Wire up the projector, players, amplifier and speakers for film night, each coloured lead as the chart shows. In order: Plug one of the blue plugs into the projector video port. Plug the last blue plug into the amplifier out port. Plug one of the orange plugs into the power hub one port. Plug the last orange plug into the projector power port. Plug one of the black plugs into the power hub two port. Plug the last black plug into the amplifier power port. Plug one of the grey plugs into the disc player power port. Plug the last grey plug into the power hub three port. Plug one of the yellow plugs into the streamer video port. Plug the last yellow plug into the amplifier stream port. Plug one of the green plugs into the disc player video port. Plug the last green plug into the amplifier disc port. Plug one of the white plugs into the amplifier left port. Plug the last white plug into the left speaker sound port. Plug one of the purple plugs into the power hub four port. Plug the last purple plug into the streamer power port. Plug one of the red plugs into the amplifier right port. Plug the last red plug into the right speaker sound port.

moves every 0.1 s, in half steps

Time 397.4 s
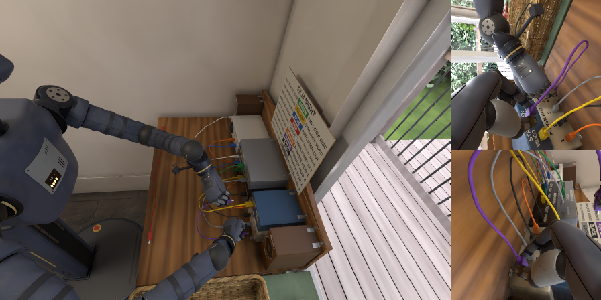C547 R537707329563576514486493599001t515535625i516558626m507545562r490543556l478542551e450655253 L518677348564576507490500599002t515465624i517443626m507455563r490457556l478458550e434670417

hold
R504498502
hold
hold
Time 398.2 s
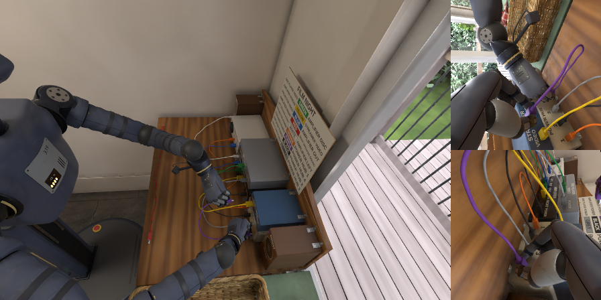C547 R540707330560579512489494599001t515535625i516558626m507545562r490543556l478542551e452654256 L518677348564576507490500599002t515465624i517443626m507455563r490457556l478458550e434670417

hold
hold
R500498500
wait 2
R503500500
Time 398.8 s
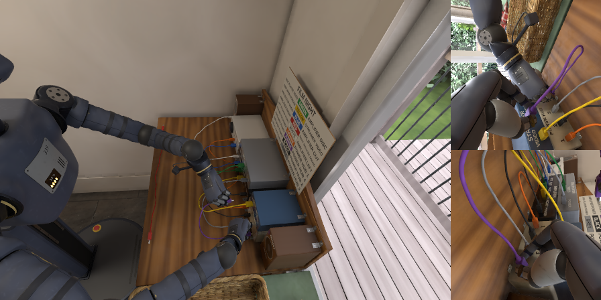C547 R540707330560579512489493599001t515535625i516558626m507545562r490543556l478542551e453654257 L518677348564576507490500599002t515465624i517443626m507455563r490457556l478458550e434670417

R506500501
R507498502
R507498502
R508498501
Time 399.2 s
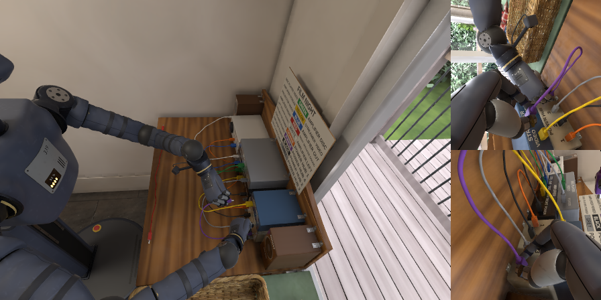C547 R542707330560579512489493599001t515535625i516558626m507545562r490543556l478542551e453654258 L518677348564576507490500599002t515465624i517443626m507455563r490457556l478458550e434670417

R510500500
hold
Rt502517494i503483494
Rt502520492i503481492
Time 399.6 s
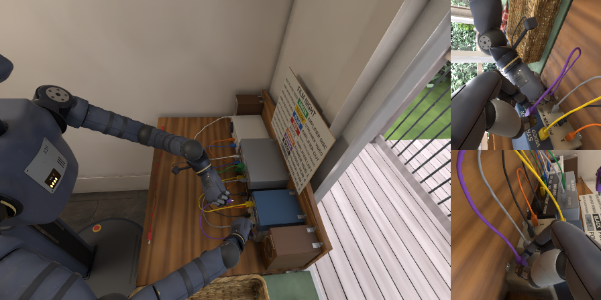C547 R542707330559580512489493599001t515535625i516558626m507545562r490543556l478542551e454654260 L518677348564576507490500599002t515465624i517443626m507455563r490457556l478458550e434670417

Rt502522491i504478491
Rt503528488i505472487m500500501
R506498498t505536481i508464480
R509498498t505537481i507463479
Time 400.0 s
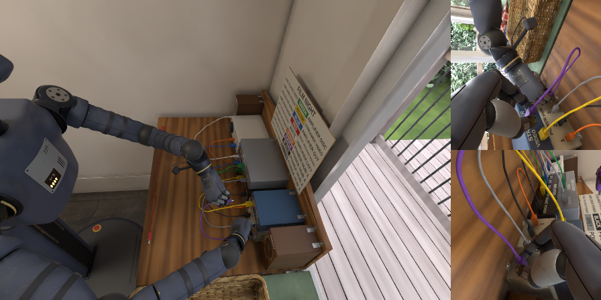C547 R543707330559580512489493599000t515537624i517558626m507545563r490543556l478542551e454654260 L518677348564576507490500599002t515465624i517443626m507455563r490457556l478458550e434670417

R513498500 L501500502
R516500498
R519500498
R520500497
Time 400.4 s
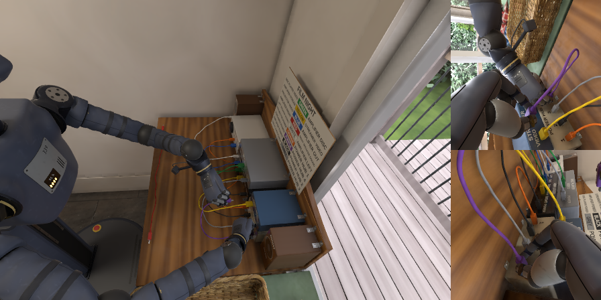C547 R544707330559580512488493599000t515537624i516558626m507545563r490543556l478542551e454654262 L518676348565576507490500599002t515465624i517443626m507455563r490457556l478458550e434670417

hold
hold
hold
R515500496
R518500496
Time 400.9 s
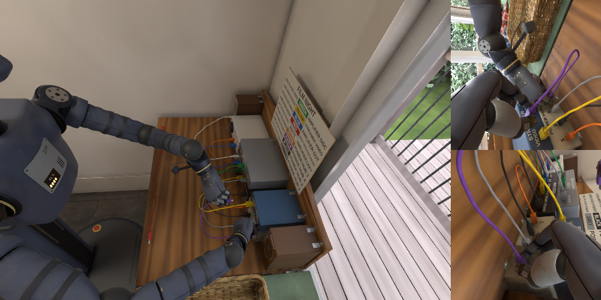C547 R545707330559580512488493599000t516537624i516558626m507545563r490543556l478542551e455654263 L518676348565576507490500599002t515465624i517443626m507455563r490457556l478458550e434670417

Lt501487496i502515495
hold
hold
hold
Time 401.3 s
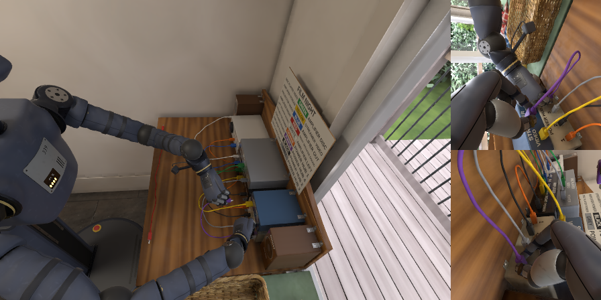C547 R545707330559580513488493599000t516537624i517558626m507545563r490543556l478542551e455654263 L518676348565576507490500599002t515466624i517443626m507455563r490457556l478458550e434670417

R512502496t502528487i505470485
R506504498t500510497i501489497
Rt500499500i500501500
R506500498t500498500i500502500
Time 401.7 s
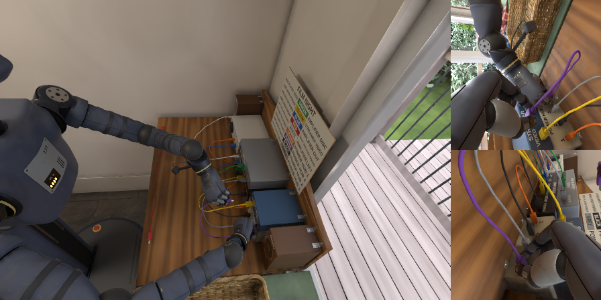C547 R545707330559579512489493599001t516536624i516560627m507545563r490543556l478542551e455654262 L518677348565576507490500599002t515466624i517443626m507455563r490457556l478458550e434670417

R503490498t500497500i500502500 L501496507
R496472498t500496500i500503499 L499490518
R481442495t500491500i499508499m500498503r500498504l500499504e499466460 L496482534
R468422489i499507499m500499503l500499503e494452444 L494478543
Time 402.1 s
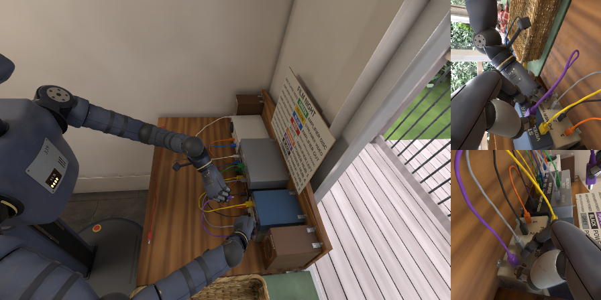C547 R544701330560579512489493599008t516531624i516564626m507545564r490543557l478541552e455651258 L518675352564576507490500599002t515466624i517443626m507455563r490457556l478458550e434669420

R455416482t499495500i499504499m500499507r500498507l501498506 L494480538
R444424475500502500500i499500500m500500506r500500504l500499503 L499492524
R430450464500506500500m500500503r500500504l500500503 L508510497
R421478455500512500500i500499500m500500502l500500502 L515526468
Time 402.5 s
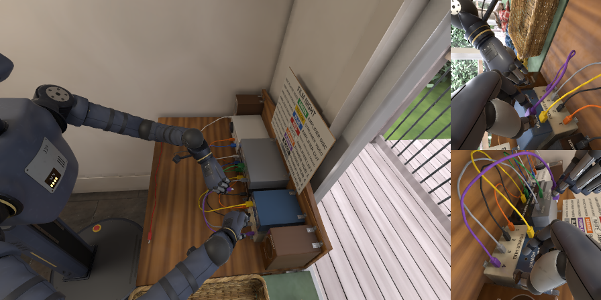C547 R532685324561579510491494599015t515526624i515569626m507543571r490541563l478540557e449641242 L518673357564576507490500599002t515466624i517443626m507455563r490457556l478458550e433668423

R422512450498518501500m500500502r500499503 L522540441
R429534452498524501500 L530550428
R436550459501526502500m499500502l501500501 L540554425t503485496i501516494
R448552467501526502500m499500502 L546554430t503482494i502518492
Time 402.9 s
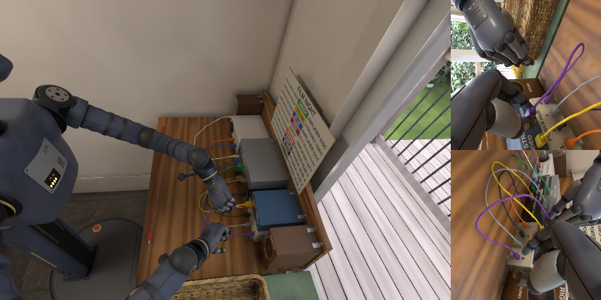C547 R516691314561579500507494600014t515526624i515568625m506543573r490540566l478539559e438641229 L525683343564577507490500599002t515466625i516443626m507455563r490457556l478458550e436669411

R463540476500522500500 L553546448t504479493i503520491
R478526485499516498500 L556534468t504477491i504522490
R492514493497510500500 L547518488t504474490i505525489e522466473
R497504500498504501500 L531504501t504472488i505527487e521468494
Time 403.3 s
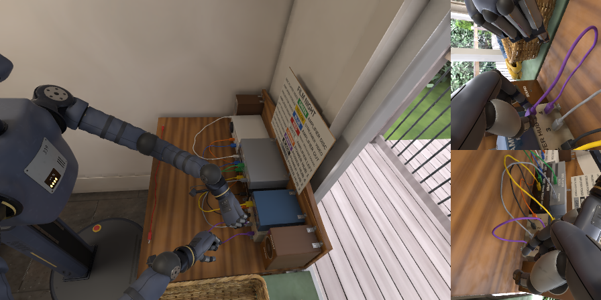C547 R511698309561579492520495598014t515526624i515568625m506543574r490540566l479540559e433646226 L535691334564577507490499599001t515465625i517444626m507455563r490457556l478458550e440663400

L517498505e510482500
R500498500 L505498503t503479492i504520491m500500499
Lt502487496i502513495
hold
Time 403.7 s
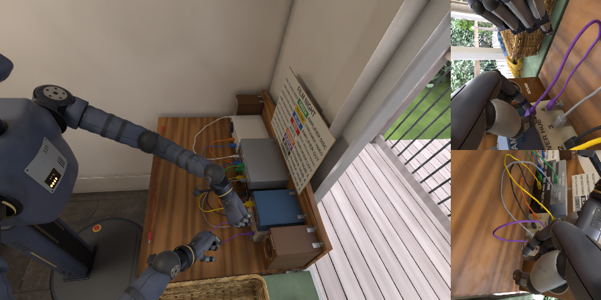C547 R511697309561579491520495598014t515526624i515568625m506543574r490540566l479540559e433646226 L538691335564576507490500599001t515465625i516443626m507455562r490457556l478458550e442661400

hold
L507500502500498497500
L512500503502496496500e506490501
L514498502e508484501
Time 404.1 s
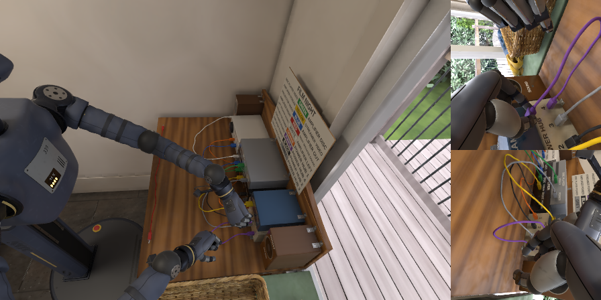C547 R511697310561579491520495598014t515526624i515568625m506543574r490540566l479540559e433646226 L539691335565575508488499599002t515466625i516443626m507455562r490457556l478458550e442660399

L514498502e507484499
L510500500e504486499
L506500501e506488501
L507498502e505486503
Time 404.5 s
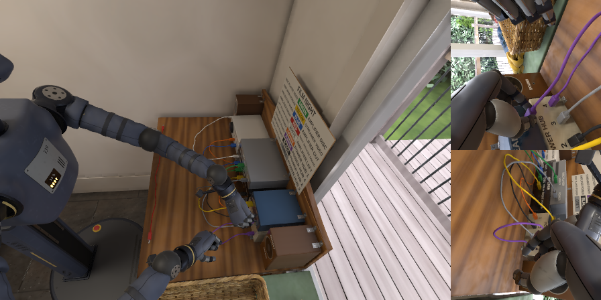C547 R511697309561579491520495598014t515526624i515568625m506543574r490540566l479540559e433646226 L541691335566575509488499599002t515466625i516443626m507455562r490457556l478458550e444657399

L509502505e506486501
L509502505t501483495i503517494
Lt501481493i504519492
Lt501478492i504522491
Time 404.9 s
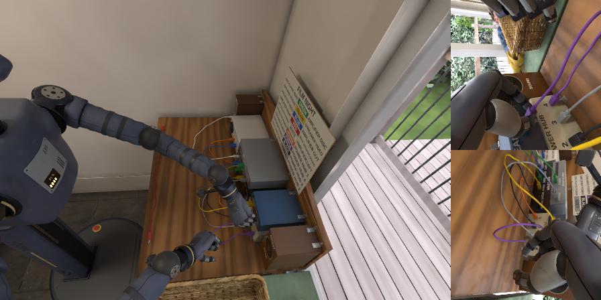C547 R511697309561579492520495598014t515526624i515568625m506543574r490540566l479540559e433646226 L542691336566575508488499599001t516465625i518443626m507455562r490457556l478458550e444655399

Lt501476490i503524488
Lt501474489i501527487m500500501
Lt502473488i504528486
Li505527487
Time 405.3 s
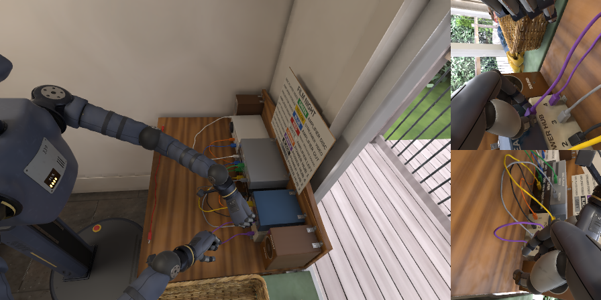C547 R511697309561579492520495598014t515526624i515568625m506543574r490540566l479540559e433646226 L542691336565575508488499599001t515465624i516444626m507455563r490457556l478458550e444655399

Lt503473489
L507500502t504465483i506534480
L510500503t505464482i507536479
L512500503t505463481e507484499
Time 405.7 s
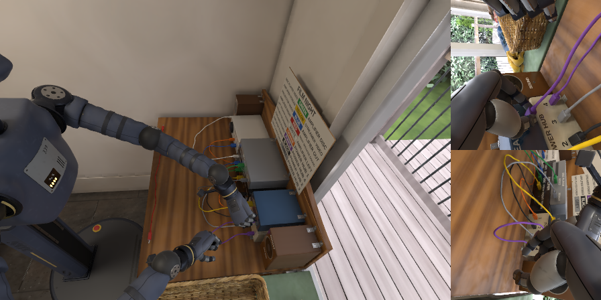C547 R511697309561579492520495598014t515526624i515568625m506543574r490540566l479540559e433646226 L542691336565575508488499599001t515465624i517444626m507455563r490457556l478458550e444655399

L517502505t504463481e508482497
L519502508e506484495
L520502509e505484493
L522504511e505486493
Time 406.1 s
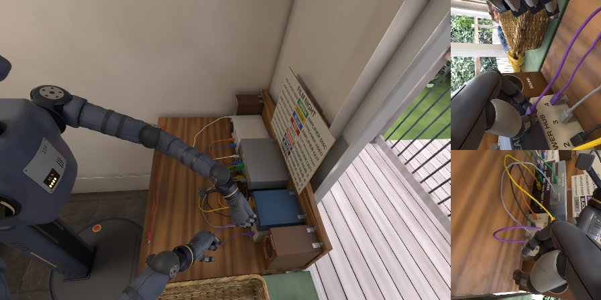C547 R510697309561579491520495598014t515526624i515568625m506543574r490540566l479540559e433646226 L543691335565575508489499599000t518464624i516444626m507455563r490457556l478458550e446652399

hold
hold
hold
L512502506t501473489i505527487
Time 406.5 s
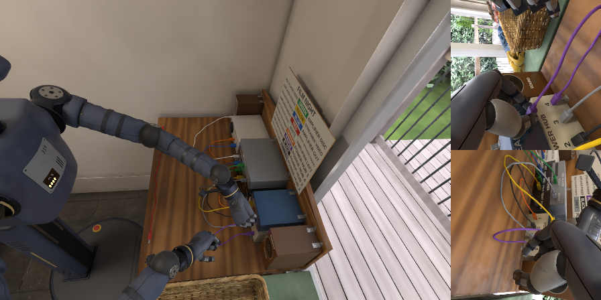C547 R510697309561579492520495598014t515526624i515568625m506543574r490540566l479540559e433646226 L543691335565575508489499599000t519464624i516444626m507455563r490457556l478458550e446651399

L504500502t500492497i501508497e500496510
L504502502t500501500i500499500e502496509
L504500502t500502500i500498500e500498503
L494500502t500503500i500497500e497502512
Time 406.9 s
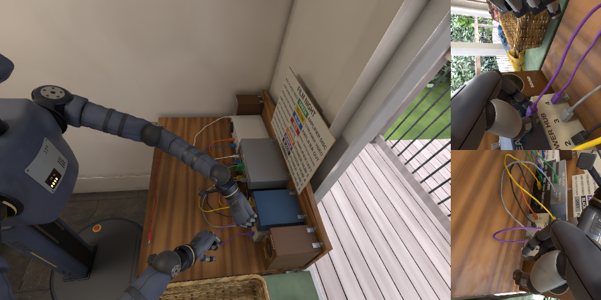C547 R511697310561579492520495598014t515526624i515568625m506543574r490540566l479540559e433646226 L543691336566575509488499599004t519467624i516441626m507455563r490457556l478458550e446651400

L477502500t499504500i499496500e497504528
L466504499t498505500i499494500m500499503r500501502l500501501e494508538
L466502499t497502500i499496500m500501507r500502506l501502505
L479502499m500504506r500502504l501503505
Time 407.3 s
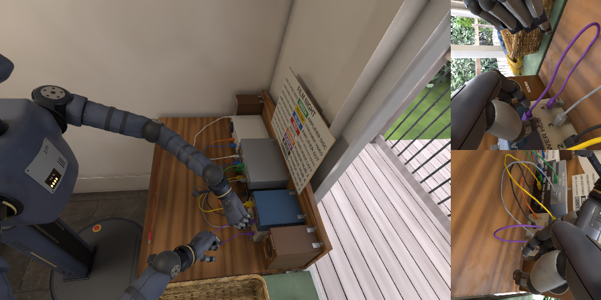C547 R511697310561579491520495598014t515526624i515568625m506543574r490540566l479540559e433646226 L537691335566575509488499599011t517471624i515435626m507455568r490458560l478460554e445652407

Lm499502506r500502506l501502506
Lt499500500m499499503r500501505l500500503
Lm500499504l500500503
Lt499496500i500506500r500500503l500500502
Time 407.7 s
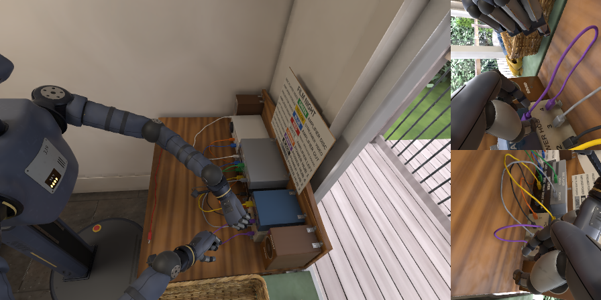C547 R511697309561579492520495598014t515526624i515568625m506543574r490540566l479540559e433646226 L537691335566575509488499599010t515471624i515435626m506456573r490460565l479461558e445653407

Lt500495500i501507500m500500502r500500501
Lt500495500i501507499
L502500499t500495500
Lt500494498i501508497m500500499
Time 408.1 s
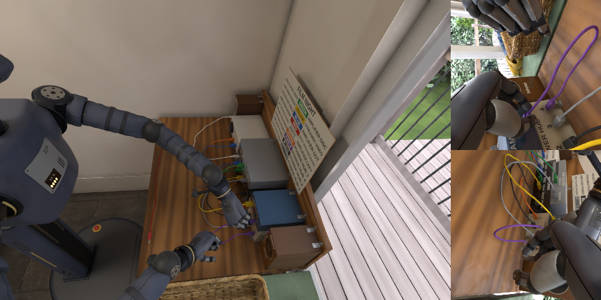C547 R511697309561579491520495598014t515526624i515568625m506543574r490540566l479540559e433646226 L537691335566575509488499599000t515464624i516443625m506456574r490460566l478461559e445653407

Lt500498500i500500501m500500501
Lt500495499i500505499m500500499
Lt501490497i502509497m500500497r500500497l501500497
Lt500494498i501506498
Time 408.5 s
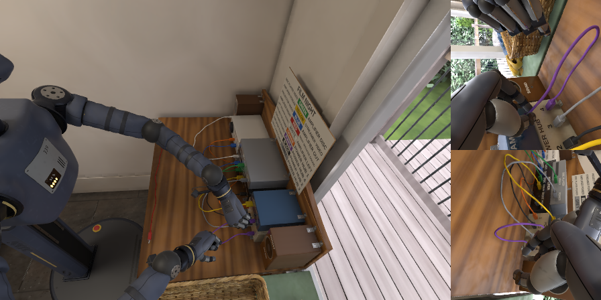C547 R511697309561579491520495598014t515526624i515568625m506543574r490540566l479540559e433646226 L537691335566575509488499599000t516462624i517445625m506456572r490460564l479461558e445653407

L502500499t500497499i501504499m500500497r500500497
Li500503499m500500497r500500497l500499498
L503498500m500500497r500499498
L504498502r500499498
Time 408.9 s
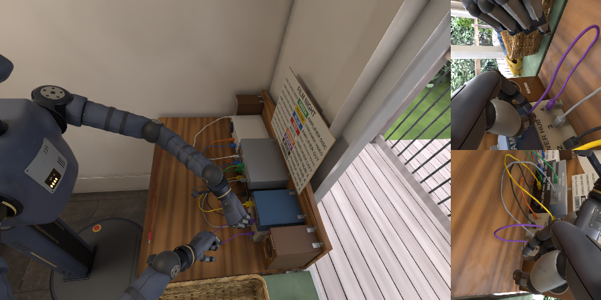C547 R511697309561579492520495598014t515526624i515568625m506543574r490540566l479540559e433646226 L537691335566575509488499599000t516462624i516445625m506456568r490459561l479460555e445653407

L505498503t499498499
L509500505t499498500i500502500m500500501
L513500507t499499500i500501500r500500501l500500501
L515500506m500500502r500500502
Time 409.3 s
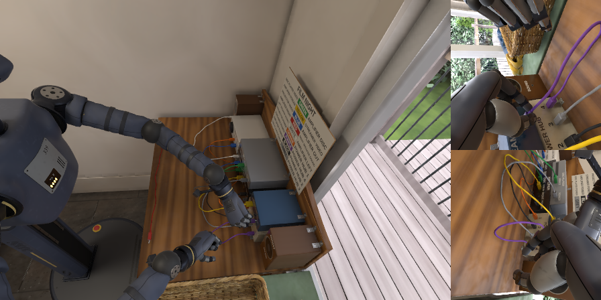C547 R511697309561579491520495598014t515526624i515568625m506543574r490540566l479540559e433646226 L539691336565575508488499599000t516463624i516445626m506456569r490459561l479460555e445652406

Ll500501502
Lm500500502r500500502
hold
hold
L511502504m500500501l501500501
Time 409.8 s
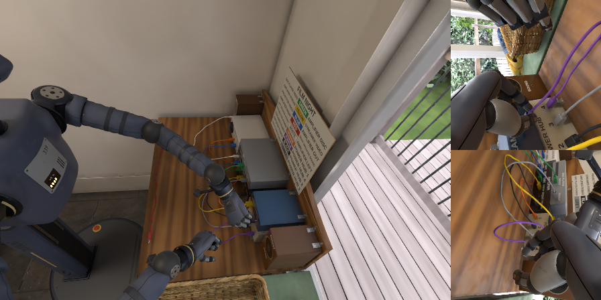C547 R511697309561579492520495598014t515526624i515568625m506543574r490540566l479540559e433646226 L539691335565575508488499599000t517463624i516445626m506456571r490459563l478461557e446652405

L514502504r500500501
L515502506
L517502509m500500501
L517502509
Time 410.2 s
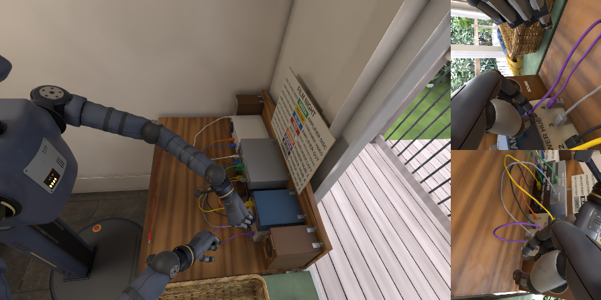C547 R510697309561579492520495598014t515526624i515568625m506543574r490540566l479540559e433646226 L539691335565575508489499599000t518463624i516445626m506456572r490459564l479461558e446652404

hold
hold
L519502511
L522500511
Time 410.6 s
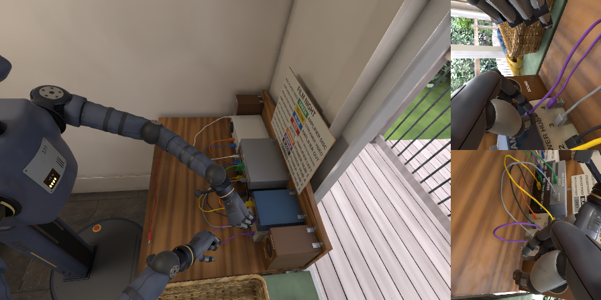C547 R510697309561579492520495598014t515526624i515568625m506543574r490540566l479540559e433646226 L539691335565576508489499599000t519464625i517445626m506456573r490459564l479461558e446652404

L526500513
L527502514
hold
L516506508
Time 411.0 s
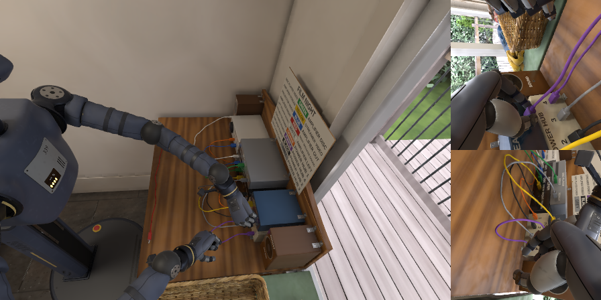C547 R511697310561579492520495598014t515526624i515568625m506543574r490540566l479540559e433646226 L543691336566575508488499599002t517465625i515441627m506456573r490459564l479461558e446651402

hold
hold
hold
L500502503t500497499i501504499
